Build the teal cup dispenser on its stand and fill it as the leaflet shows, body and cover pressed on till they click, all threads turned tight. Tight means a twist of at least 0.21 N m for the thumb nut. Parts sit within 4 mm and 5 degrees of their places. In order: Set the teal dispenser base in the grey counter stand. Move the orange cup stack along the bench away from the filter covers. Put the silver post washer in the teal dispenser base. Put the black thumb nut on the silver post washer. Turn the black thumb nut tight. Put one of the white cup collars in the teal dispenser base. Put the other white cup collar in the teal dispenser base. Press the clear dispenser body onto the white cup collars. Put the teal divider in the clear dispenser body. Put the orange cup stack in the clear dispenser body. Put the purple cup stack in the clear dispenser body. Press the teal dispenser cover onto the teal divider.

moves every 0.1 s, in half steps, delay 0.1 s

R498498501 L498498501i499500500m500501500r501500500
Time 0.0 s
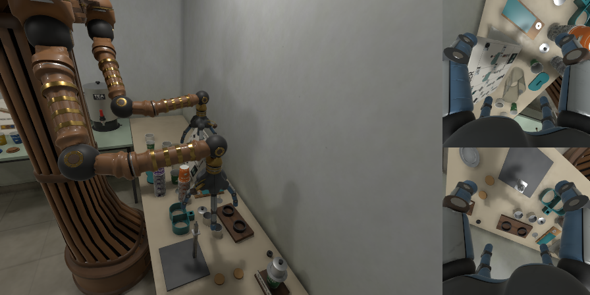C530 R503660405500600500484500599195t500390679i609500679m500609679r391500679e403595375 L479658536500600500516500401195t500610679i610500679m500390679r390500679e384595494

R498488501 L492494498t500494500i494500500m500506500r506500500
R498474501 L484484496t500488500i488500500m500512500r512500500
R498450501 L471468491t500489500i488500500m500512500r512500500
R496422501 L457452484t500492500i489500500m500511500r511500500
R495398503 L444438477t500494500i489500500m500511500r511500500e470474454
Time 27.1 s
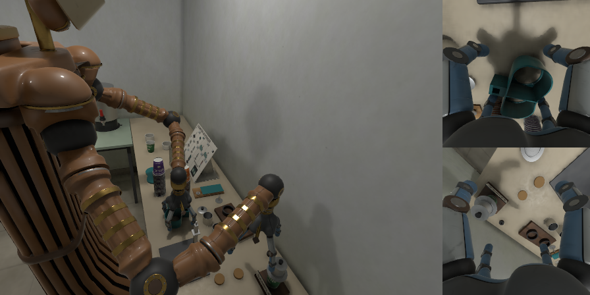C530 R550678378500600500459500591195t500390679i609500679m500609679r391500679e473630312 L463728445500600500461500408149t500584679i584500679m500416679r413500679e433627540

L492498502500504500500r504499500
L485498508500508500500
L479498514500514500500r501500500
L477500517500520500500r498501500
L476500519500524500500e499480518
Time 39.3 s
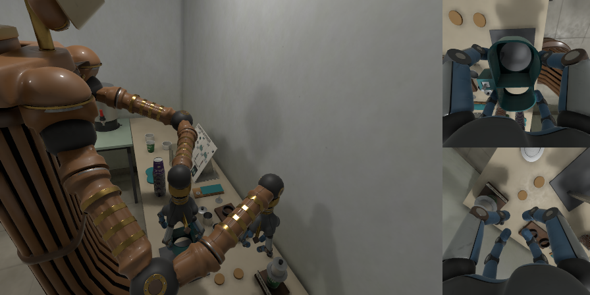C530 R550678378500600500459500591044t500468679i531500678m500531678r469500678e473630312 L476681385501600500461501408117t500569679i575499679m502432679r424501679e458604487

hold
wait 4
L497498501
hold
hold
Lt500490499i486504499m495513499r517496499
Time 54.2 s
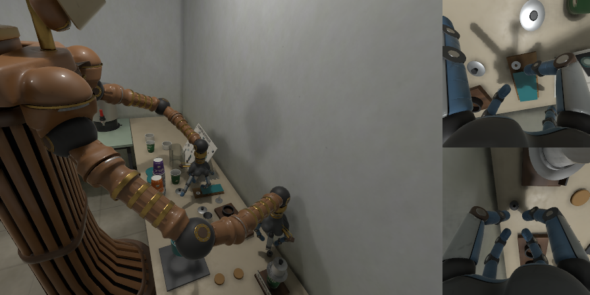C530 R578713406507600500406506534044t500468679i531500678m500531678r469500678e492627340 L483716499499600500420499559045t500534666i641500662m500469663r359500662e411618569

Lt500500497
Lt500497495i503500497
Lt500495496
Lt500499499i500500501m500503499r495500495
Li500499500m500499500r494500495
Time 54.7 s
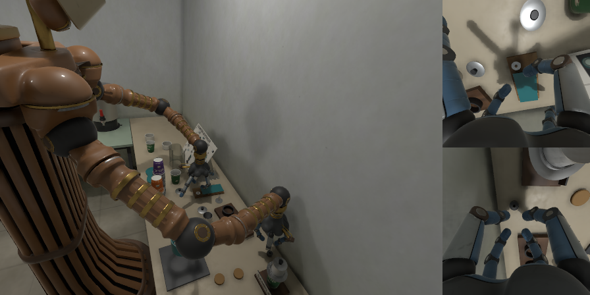C530 R578713406507600500406506534044t500468679i531500678m500531678r469500678e492627340 L483717499500600500420500559041t500531663i646500657m500470663r360500663e411618569

Lt500502499m500501499
L497500501t500498500m500499501
L497504501i501500500
L497512501t500498500
L497526501
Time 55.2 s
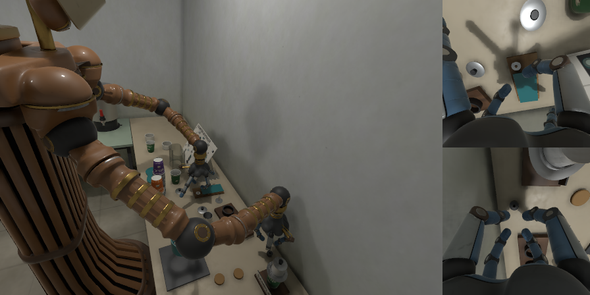C530 R578713406507600500406506534044t500468679i531500678m500531678r469500678e492627340 L483718499500600500420500559040t500530663i647499657m500471663r355500658e410619569

L497538501
L497546501
L497548501e503520486
L497544501
L497534501
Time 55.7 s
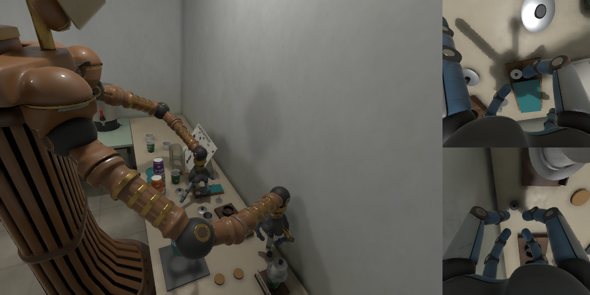C530 R578713406507600500406506534044t500468679i531500678m500531678r469500678e492627340 L483729499500600500420500559040t500530663i645499659m500470663r354500658e410624566

L497522501
L497512501
L497506501
hold
hold
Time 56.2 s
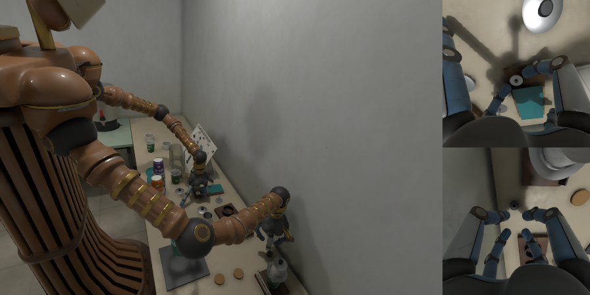C530 R578713406507600500406506534044t500468679i531500678m500531678r469500678e492627340 L483734499500600500420500559040t500530663i645499659m500470663r354500658e410627564

hold
Lt500495500m500506499
hold
Lt500495500
Lt500495500m500505500
Lt500495500m500504500
Lt500495500m500505500
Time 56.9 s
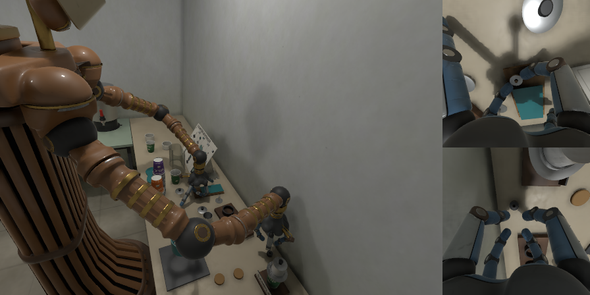C530 R578713406507600500406506534044t500468679i531500678m500531678r469500678e492627340 L483734499500600500420500559027t500523663i645499659m500477663r354500658e410627564

Lt500500499m500501500
Lt500499498i500501500m500503497r501500501
Lt500498497i495501504m500505496r505500505
Li492500506r509500507
Lt500497499i492500506r508500507
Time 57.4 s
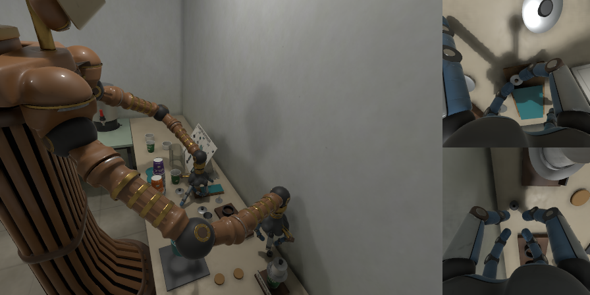C530 R578713406507600500406506534044t500468679i531500678m500531678r469500678e492627340 L483734499500600500419500559022t500521662i643500660m500480662r356500659e410627564

Li496500503r508500506
Li499500500m500503499r508500506
hold
Lm500504498r505500503
L497492501
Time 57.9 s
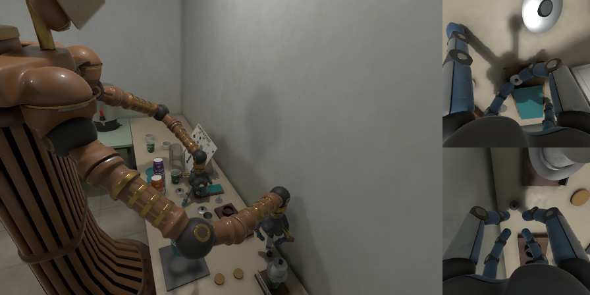C530 R578713406507600500406506534044t500468679i531500678m500531678r469500678e492627340 L483734499500600500419500559022t500521662i629500671m500479662r368500669e410627564

L497480501
L498458495498502499500i505500496r504500502
L500434484e514468508
L501416464500504500500r504500502
L502410437502508501500r504500502
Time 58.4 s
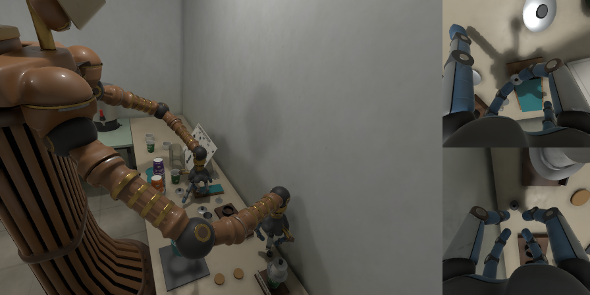C530 R578712406507600500406506534044t500468679i531500678m500531678r469500678e492627340 L483725497501600500420501560021t500520662i626500673m500480662r374500672e411623566

L503412418499510502500
L505414410499512502500e562466465
L504418407500514500500e566464458
L504420404500516500500e565468451
L502422403499516502500e563470445
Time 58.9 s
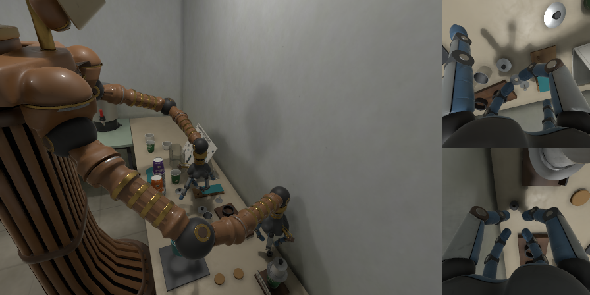C530 R578713406507600500406506534044t500468679i531500678m500531678r469500678e492627340 L485704479500600500425500567021t500520662i626500673m500480662r378500674e424613560

L504424404499516502500e563470438
L505426403500516500500e560470435
L505428403500516500500e560466430
L504432400500516500500e558466427
L505432398498516499500e553466422
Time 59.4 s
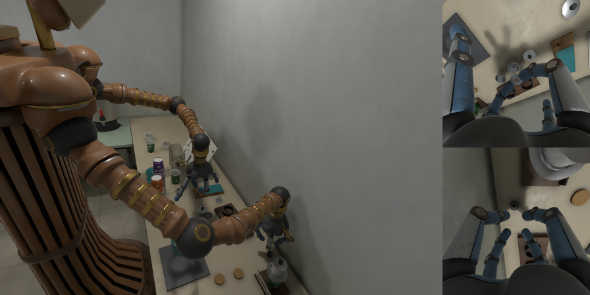C530 R578713406507600500406506534044t500468679i531500678m500531678r469500678e492627340 L487681449500600500437500578021t500520662i626500673m500480662r378500674e441604543

L503434397498516499500
L504436395500516500500
L503440393500516500500e541468406
L504446391498514499500e536468404
L505458389498512499500e530476398
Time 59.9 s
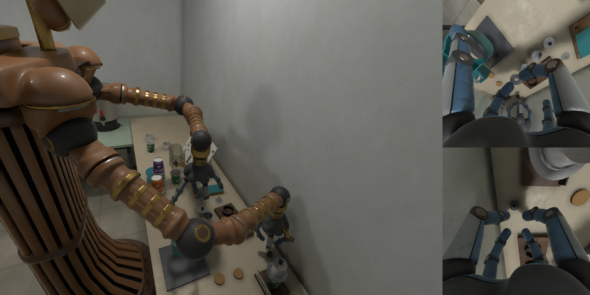C530 R578713406507600500406506534044t500468679i531500678m500531678r469500678e492627340 L489664421500600500450500587021t500520662i626500673m500480662r378500674e455594519

L505474389498510499500e524484392
L502504408498508499500e513500412
L499536443498506499500e503518443
L499548477
L498540495
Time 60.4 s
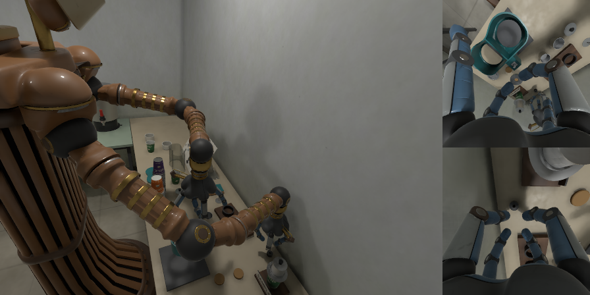C530 R578713406507600501406506534044t500468679i531500678m500531678r469500678e492627340 L491662395499600500458499591021t500520662i626500673m501480662r378500674e460592494

L498522504
L496508503
hold
hold
hold
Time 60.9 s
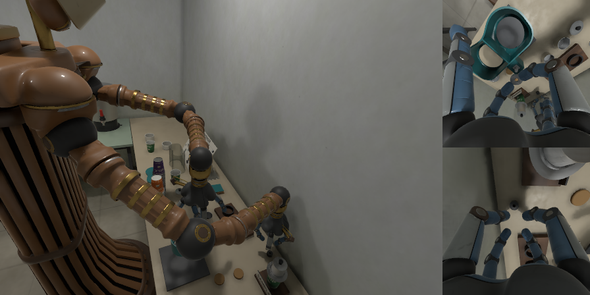C530 R578713406507600500406506534044t500468679i531500678m500531678r469500678e492627341 L491668394500600500458500591021t500520662i626500673m501480662r378500674e460595494

hold
hold
Lt500497498m498504498r501500500
hold
L495500502
L495504502500502500500
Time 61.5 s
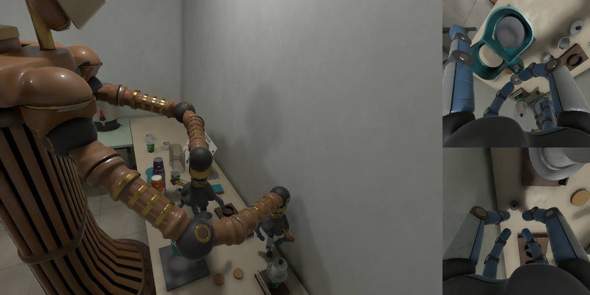C530 R578713406507600500406506534044t500468679i531500678m500531678r469500678e492627341 L491668394500600499458500591021t500520662i626500673m499479662r379500674e460595494

L494510503501502498500
L494516503m501504498
L495518502
L497516501
L497510501
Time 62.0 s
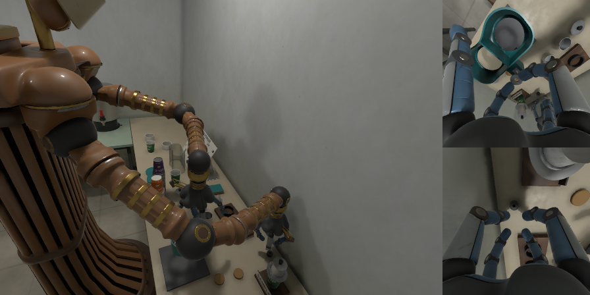C530 R578713406507600500406506534044t500468679i531500678m500531678r469500678e492627341 L490671394500600500459500591021t500520662i626500673m500479663r379500674e459597494

L496506503
hold
hold
hold
L497500501
L496504498
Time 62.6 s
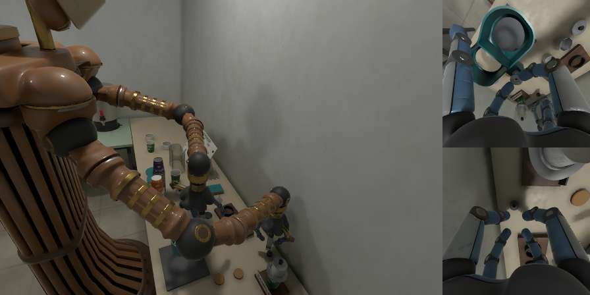C530 R578713406507600500406506534044t500468679i531500678m500531678r469500678e492627341 L490673394500600500459500591021t500520662i626500673m500479663r379500674e459598494

L496508498
L497508501
L496508503
L497508501
L497508501
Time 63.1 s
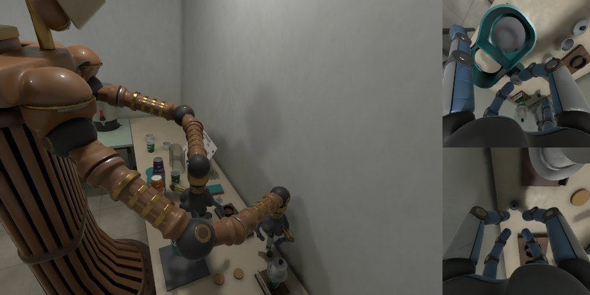C530 R578713406507600500406506534044t500468679i531500678m500531678r469500678e492627341 L490675394500600500459500591021t500520662i626500673m500479663r379500674e459600494

L497508501e501500494
L497508501m499505497e501500494
L497508501e500502496
L496508503
L496506503
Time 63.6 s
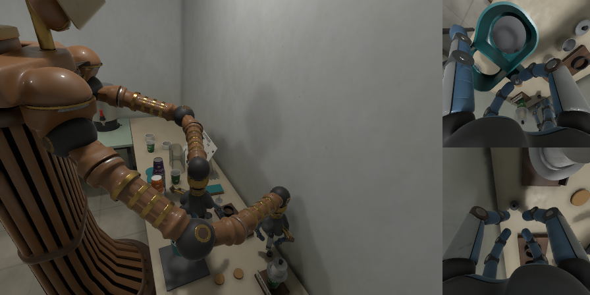C530 R578713406507600500406506534044t500468679i531500678m500531678r469500678e492627341 L490678394500600500459500591021t500520662i626500673m500480663r379500674e459600493

hold
hold
hold
Lt500499500i503500498m500502499
Lt500499500i501500500m500501500
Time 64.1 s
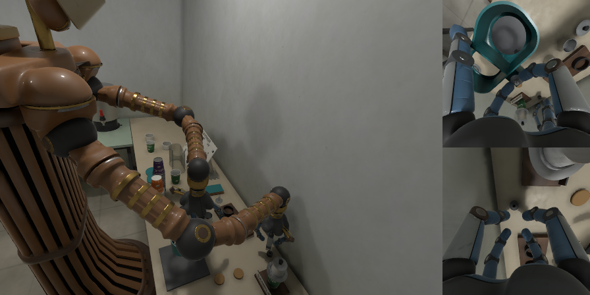C530 R578713406507600500406506534044t500468679i531500678m500531678r469500678e492627341 L490679394500600500459500591021t500520662i626500673m500480662r379500674e459600493

Lt500501500m500499500
Lt500502500m500498500
Lt500503500i500500501m500497500
Lt500507500i508500494m500493500r490500494
Li514500490m500493500r485500491
